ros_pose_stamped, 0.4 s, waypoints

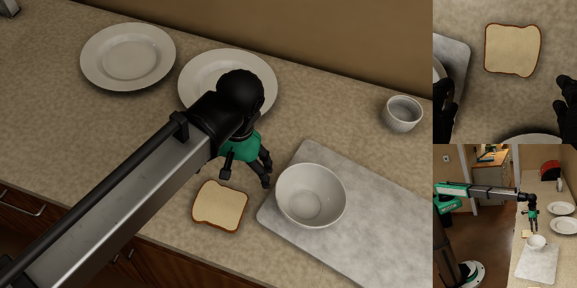R 443 -810 108, 0 0 -100, 61 79 0, 126, tips 18 -74 147, 18 74 147, -18 74 147, -18 -74 147. Camera 121 -621 803, 48 -22 -85, -41 -91 1
pose: {position: {x: 0.4431, y: -0.8101, z: 0.1080}, orientation: {x: 0.321, y: 0.947, z: 0.000, w: 0.001}}
gripper: {position: 0.1261}
thumb: {thumb_x: 0.0184, thumb_y: -0.0738, thumb_z: 0.1467}
index: {index_x: 0.0184, index_y: 0.0736, index_z: 0.1467}
middle: {middle_x: -0.0184, middle_y: 0.0736, middle_z: 0.1467}
ring: {ring_x: -0.0184, ring_y: -0.0737, ring_z: 0.1467}

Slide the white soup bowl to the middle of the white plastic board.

pose: {position: {x: 0.4434, y: -0.8100, z: 0.0614}, orientation: {x: 0.321, y: 0.947, z: 0.000, w: 0.002}}
